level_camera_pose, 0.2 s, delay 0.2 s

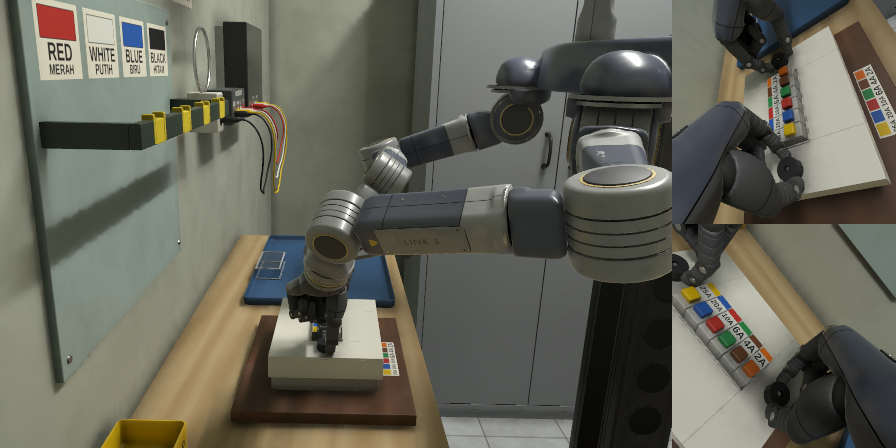R -7 388 933, 1 100 0, -94 0 -34, 10, tips 15 29 124, 16 64 125, 6 44 66, -10 42 59, -22 41 54. L -7 389 762, 0 100 0, 26 0 -97, 9, tips 17 -30 124, 16 -65 125, 6 -44 63, -10 -42 57, -22 -41 51. Base. Camera 483, 1 26 96, 100 -2 0
R498597483501600500406500466010t500500500i500500500m500500500r500500500l500500500 L498597441500600500526500403009t500500500i500500500m500500500r500500500l500500500 B500500500

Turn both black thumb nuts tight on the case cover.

R498597483500600500414500552000t502510498i501490497m500501498r500501497l500501499 L498597441500600500441500419000t499492497i502510497r499499499l500499500
